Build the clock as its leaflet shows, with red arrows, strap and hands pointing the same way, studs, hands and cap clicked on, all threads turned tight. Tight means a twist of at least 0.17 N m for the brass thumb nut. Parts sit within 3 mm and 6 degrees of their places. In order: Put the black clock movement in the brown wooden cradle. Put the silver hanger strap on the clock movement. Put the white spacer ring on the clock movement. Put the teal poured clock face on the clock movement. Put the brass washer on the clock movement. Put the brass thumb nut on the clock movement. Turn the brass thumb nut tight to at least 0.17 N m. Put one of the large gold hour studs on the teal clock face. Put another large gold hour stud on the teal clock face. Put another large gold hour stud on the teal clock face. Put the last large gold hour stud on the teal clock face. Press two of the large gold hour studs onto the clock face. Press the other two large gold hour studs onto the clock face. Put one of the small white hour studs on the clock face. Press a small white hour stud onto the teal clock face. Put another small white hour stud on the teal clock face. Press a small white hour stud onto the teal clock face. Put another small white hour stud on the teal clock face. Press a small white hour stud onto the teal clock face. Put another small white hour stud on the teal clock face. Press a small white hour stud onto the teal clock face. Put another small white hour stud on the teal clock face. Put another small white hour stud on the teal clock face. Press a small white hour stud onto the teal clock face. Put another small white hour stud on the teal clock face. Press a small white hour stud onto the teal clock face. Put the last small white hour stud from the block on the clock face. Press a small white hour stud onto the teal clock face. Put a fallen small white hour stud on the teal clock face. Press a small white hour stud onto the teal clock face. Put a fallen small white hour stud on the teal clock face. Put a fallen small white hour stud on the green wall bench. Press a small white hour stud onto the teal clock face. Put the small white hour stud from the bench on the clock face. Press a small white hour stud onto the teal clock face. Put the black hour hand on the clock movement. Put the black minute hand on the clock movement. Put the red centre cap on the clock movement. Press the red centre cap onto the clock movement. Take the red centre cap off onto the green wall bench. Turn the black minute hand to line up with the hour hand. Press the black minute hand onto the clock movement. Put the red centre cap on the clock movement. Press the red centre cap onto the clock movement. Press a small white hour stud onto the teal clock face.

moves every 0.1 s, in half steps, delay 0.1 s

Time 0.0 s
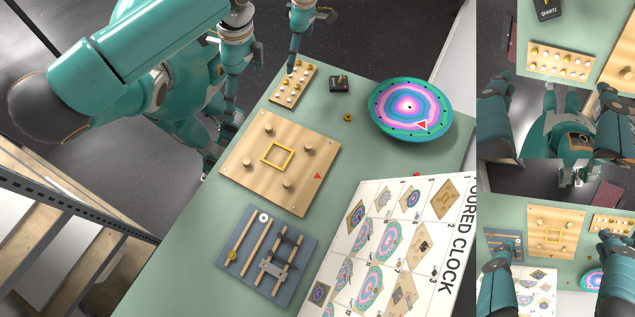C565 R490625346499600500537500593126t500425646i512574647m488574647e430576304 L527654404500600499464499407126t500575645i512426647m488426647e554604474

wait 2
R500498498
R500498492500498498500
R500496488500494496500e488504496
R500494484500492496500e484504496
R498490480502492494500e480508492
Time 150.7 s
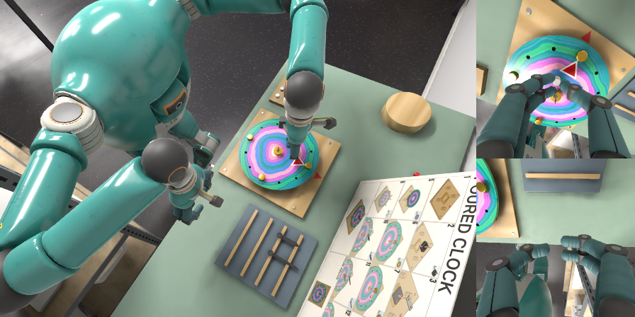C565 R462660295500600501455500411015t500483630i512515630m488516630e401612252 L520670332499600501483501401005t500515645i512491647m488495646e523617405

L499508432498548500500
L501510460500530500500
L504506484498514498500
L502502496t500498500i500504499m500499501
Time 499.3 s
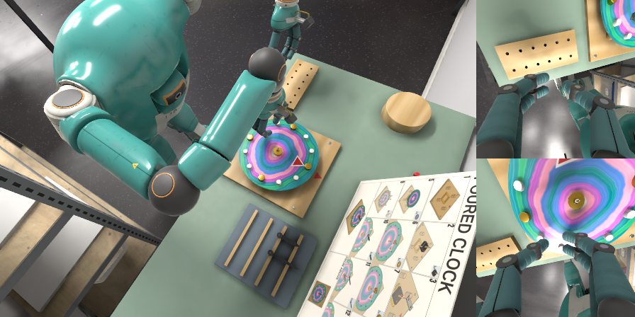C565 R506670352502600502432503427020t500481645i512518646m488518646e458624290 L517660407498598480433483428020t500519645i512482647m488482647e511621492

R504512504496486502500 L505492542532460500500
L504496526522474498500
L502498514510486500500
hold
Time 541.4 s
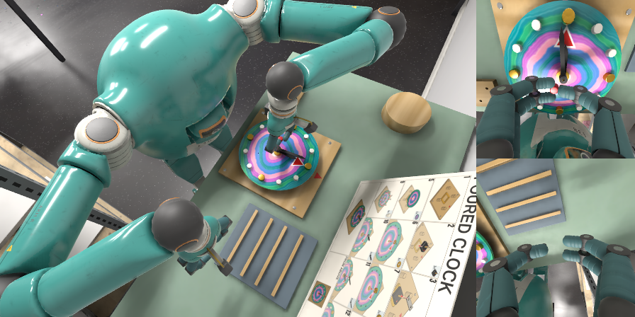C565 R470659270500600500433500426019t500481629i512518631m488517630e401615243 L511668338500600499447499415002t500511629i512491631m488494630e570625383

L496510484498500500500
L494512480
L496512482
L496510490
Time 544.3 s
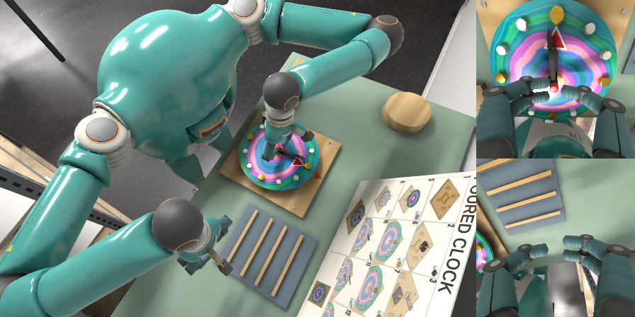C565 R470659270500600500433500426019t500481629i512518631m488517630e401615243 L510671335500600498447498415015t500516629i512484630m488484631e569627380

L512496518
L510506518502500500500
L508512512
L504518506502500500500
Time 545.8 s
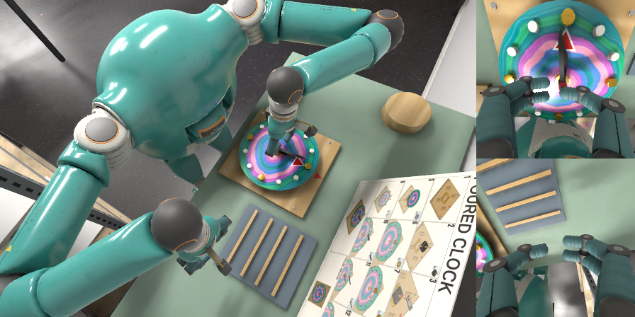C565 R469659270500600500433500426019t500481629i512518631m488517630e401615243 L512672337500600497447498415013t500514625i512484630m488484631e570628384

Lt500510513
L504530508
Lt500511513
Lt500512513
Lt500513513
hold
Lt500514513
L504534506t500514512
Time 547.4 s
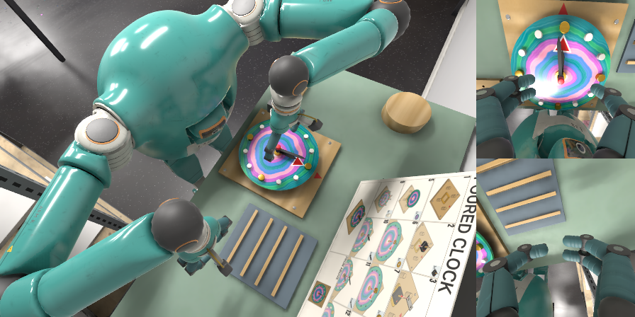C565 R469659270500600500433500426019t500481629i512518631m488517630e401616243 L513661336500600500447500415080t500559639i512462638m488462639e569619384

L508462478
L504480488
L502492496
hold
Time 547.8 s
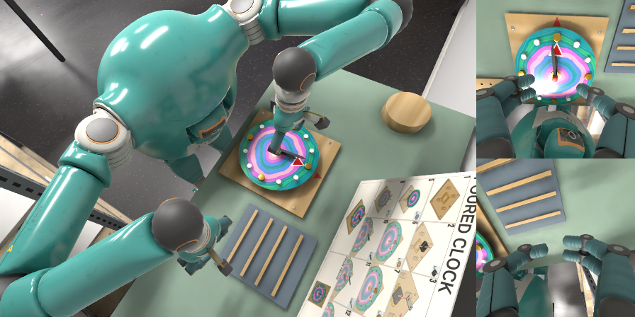C565 R470659270500600500433500426019t500481629i512518631m488517630e401616243 L514653332500600500447500415061t500540638i512462638m488462639e567613382

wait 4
Rt500500501m500501501
Rt500494507i500506506m500507506
Rt500479515i500523515m500524515
Rt500458517i500543517m500543517
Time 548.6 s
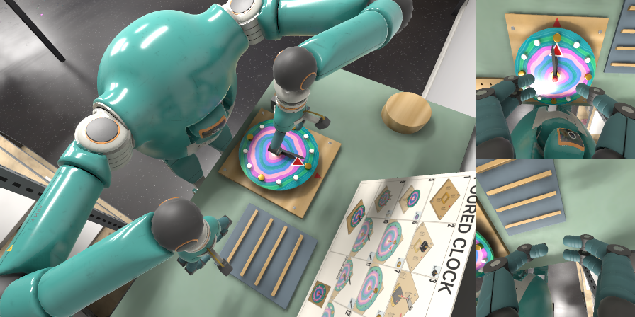C565 R470659270500600500433500426022t500480631i512519632m488519632e401616243 L514653332500600500447500415060t500539638i512462638m488462639e567613382

Rt500453509i500548509m500548509
Rt500468502
Rt500482497i500517497m500517497
hold
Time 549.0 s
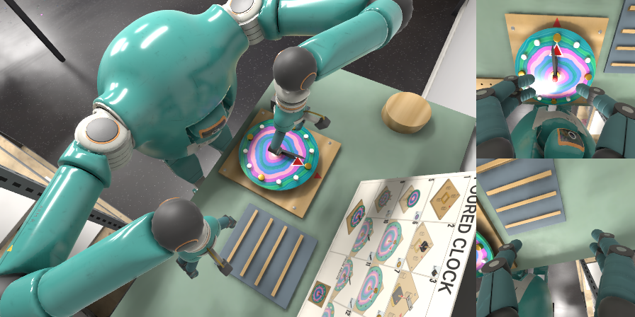C565 R470659270500600500433500426119t500432647i512568648m488568648e401616243 L514653332500600500447500415060t500539638i512462638m488462639e567613382

hold
R510502516510516496500t500504500i500496500m500496500 L496506500t500498497i500505494m500504494
R523504536520536490500t500507500i500495500m500494500 L494514502500498500500t500488492i500512492m500512492
R533506554530552488500i500495500 L494518504i500512494m500512493
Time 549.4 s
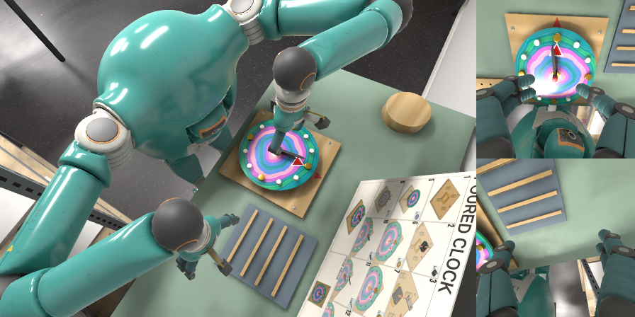C565 R470659271501600503429503429126t500426645i512573647m488573646e401616243 L514654332500600500447500415059t500539637i512463637m488463638e567613381

R539508565540562487500t500504500i500496500m500495500 L494516506500498500500i500510497m500510496
R543510569548568491500t500503500i500496500m500496500 L492518506500498500500t500496498m500506499
R545508569550566495500t500501501i500498501m500497501 L492518504500496500500i500506500m500505500
R545510571552564501500t500515503i500488502m500487502e502512498 L492520504t500497500i500505500m500505500
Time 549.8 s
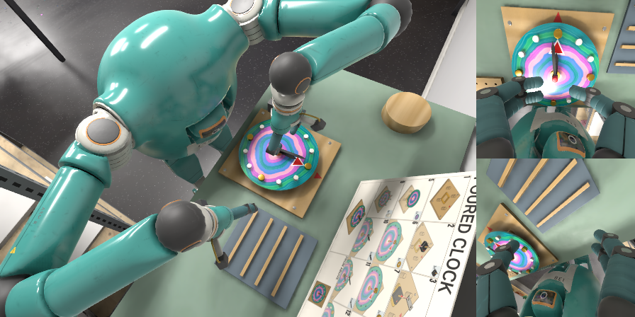C565 R479661285516595526408523470115t500434646i512566647m488565647e401618243 L513658333500600500449500414035t500527629i512476631m488476631e568615381

R543510571554562505500t500502501i500498501m500497501 L492520504500498500500t500495501i500504500m500505500
R543510569558558509500t500516502i500487502m500487502 L492520506500498500500t500495499i500501499m500501499
R543512569560556511500t500493497i500504498m500506498 L492520506500498500500t500489496i500506497m500506497
R543512571558550515500t500493498 L492520504500496500500t500499500i500501500m500501500
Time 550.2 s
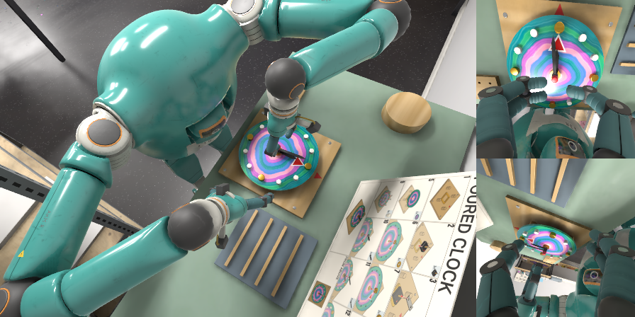C565 R489663301531581550405521524100t500442648i512559649m488557648e402622242 L511662334500600500450500413025t500523629i512481631m488481631e568617381

R545514571554542515500 L492520504t500494498i500507498m500507498
R543520567540528511500i500504499m500504499 L494516504t500502502i500498501m500498501
R537522561522516506500 L496512504500498500500i500498501m500498501
R533522556510506502500 L496512502
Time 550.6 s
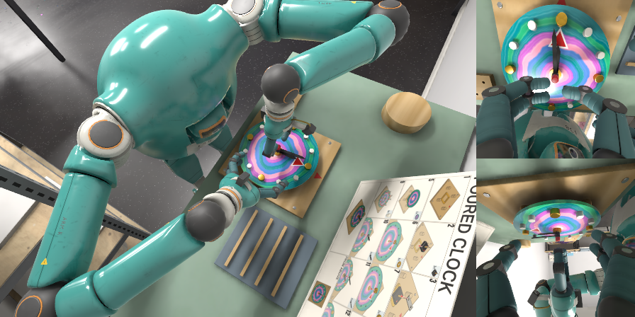C565 R499666317541562566417496556111t500435646i512563647m488563646e409630240 L509666335500600500452500412015t500517628i512485629m488485629e568619380

R531522552 L496512502
R527520542
R520516532
R510508516
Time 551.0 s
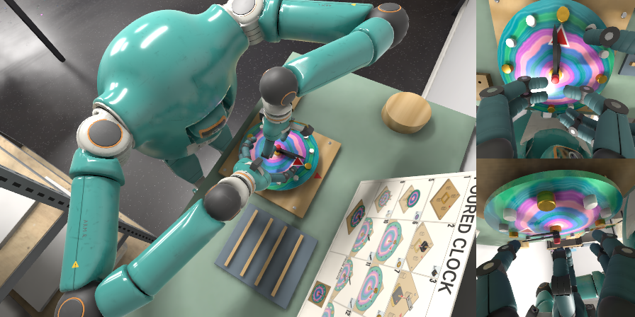C565 R505671328542560568419492558112t500435646i512564647m488564646e422635241 L509668336501600500453500412021t500519629i512482630m488482630e568620379

L498500500
hold
R500502500
hold
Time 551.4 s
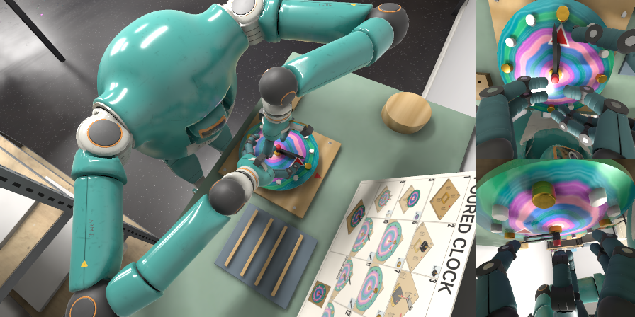C565 R507672330543560568419493558112t500435646i512564647m488564646e425636241 L508668336501600500453500412021t500519629i512482630m488482630e568620379

hold
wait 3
R498500498
hold
hold
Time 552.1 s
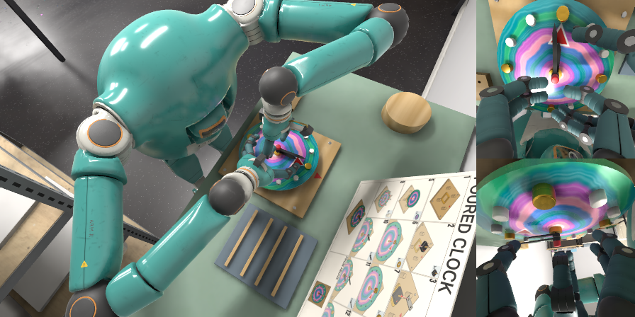C565 R507672330543560567419493558112t500435646i512564647m488564646e425636241 L508668336501600500453500412021t500519629i512482630m488482630e568620379

hold
R498510500498500502500e502494500 L502512502500498502500
R498518502 L502524502
R500518502498498502500 L502528500
R500516500 L500524500
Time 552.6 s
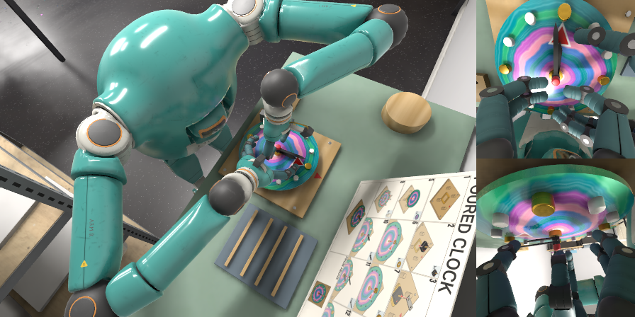C565 R506674330542561567419493558112t500435646i512564647m488564646e425636241 L509671336500600500454500411021t500519629i512482630m488482630e568622380

R500514500 L500514500
R498512500
R498508500 L500500500
hold
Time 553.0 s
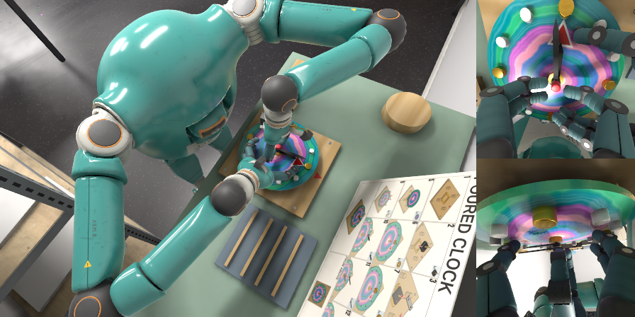C565 R506676330542561567418493557112t500434646i512564647m488564646e425637241 L509674336500600500454500411021t500519629i512482630m488482630e568624380

Rt500501500
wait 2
R500512500 Lt500494500i500505500m500505500
R500516500t500502500 L502500498
R498518500 Li500505500
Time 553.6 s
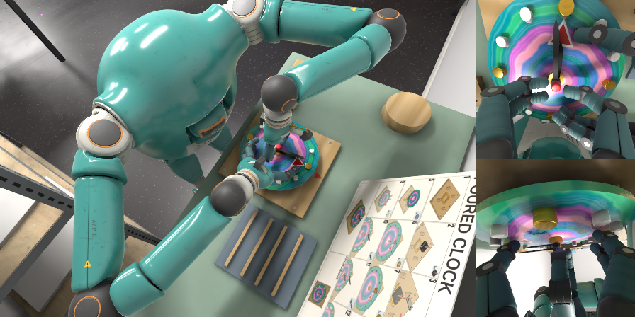C565 R506676330542561567418493557112t500435645i512565646m488564646e425637241 L509674336500600500454500411016t500517629i512484631m488484630e568624380

R498522500 Lt500497500i500505500m500505500
Ri500498500 Lt500498500i500505500m500505500
Lt500497500i500505500
Ri500498501 Lt500502500i500499500m500505500
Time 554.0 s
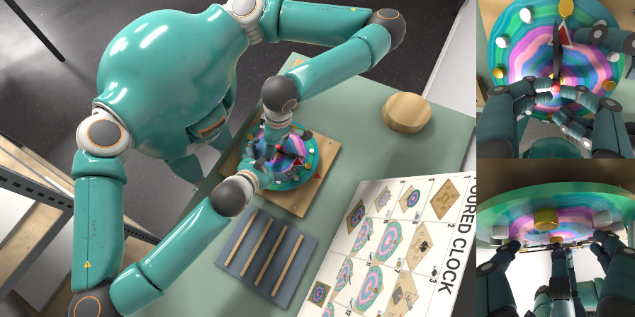C565 R506677330542560567418493557112t500435645i512565646m488564646e425638241 L509674336500600500454500411007t500513630i512488631m488489630e568624380

R498522500498500504500 Li500499499m500505500
Ri500497502 Lm500505500
Rt500501501 Lt500495498i500504498m500501499
Ri500496502 Lt500488493i500510495m500505495
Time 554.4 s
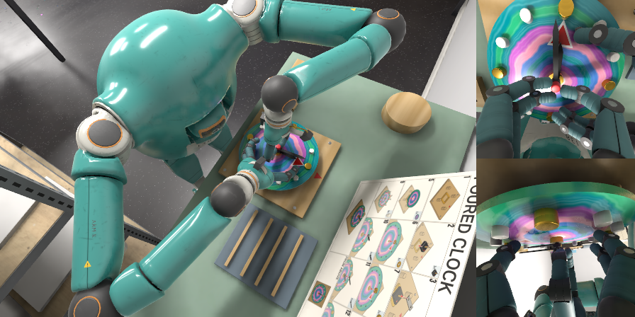C565 R506677330543560567418493557112t500435645i512566646m488564646e425638241 L509674336500600500454500411007t500515629i512487630m488495630e569624380

Lt500483489i500515492m500510492
Li500516492
Ri500496502 Lt500487492i500514493m500504499
Ri500495502 Lt500491495i500512495m500498502
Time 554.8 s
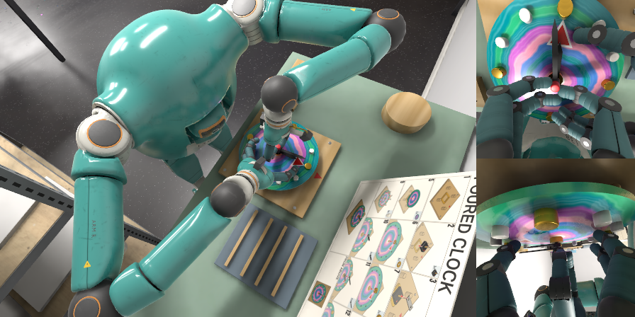C565 R506676330542560567418493557112t500435645i512565647m488564646e425638241 L509674335500600500454500411000t500511629i512487631m488501626e568624380

L502498502t500492495
Ri500495501 L502494502t500490493i500513493m500499500
L502492500t500488491i500514492m500502499
L502490500t500486490i500515491m500504498
Ri500494501 Lt500484488i500517489m500505497
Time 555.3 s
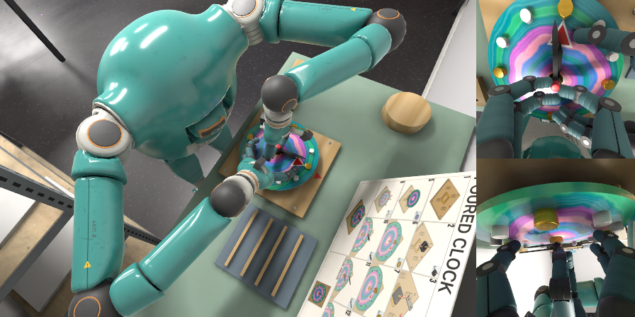C565 R506676330542560567418493557112t500435645i512565646m488564646e425638241 L509673336500600500453500411000t500511630i512488632m488500626e568624380

Lt500483486i500519487m500505496
hold
Lt500481485i500521486m500507496
Ri500493502 Lt500481486
Li500522486
Rt500501501 L502492502t500480485
L502488502
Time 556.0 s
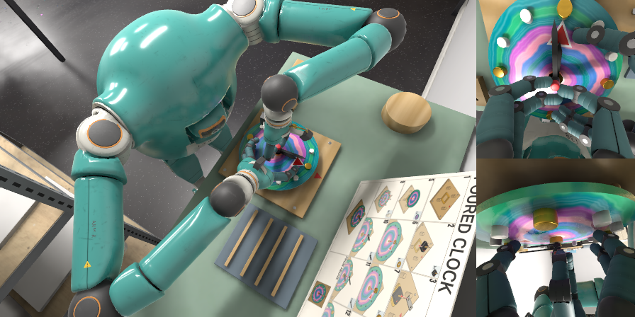C565 R506677330543560567418494557112t500435645i512565646m488564646e425638241 L509673335500600500453500412000t500511631i512488633m488503626e568624380

L502486500i500523484m500507495
L502486500
Ri500492503 L502486500
Lt500479483i500524483m500508495
